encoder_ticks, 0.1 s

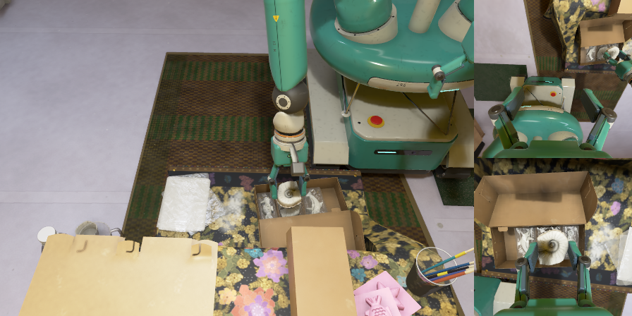R joints 27 43 112 -94 5 53, 497 -351 89, 33 5 -94, 16 -99 0, 52. L joints -38 44 78 -16 72 45, 470 -70 363, 0 0 -100, 0 -100 0, 96. Torso joints 79. Camera 996 -440 834, -62 -3 -78, -4 100 -1
2357,2538,3327,980,2110,2653,52,1618,2546,2936,1860,2862,2558,96,79

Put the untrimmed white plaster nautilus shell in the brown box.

2353,2540,3342,764,2117,2873,43,1618,2545,2936,1860,2862,2558,96,79
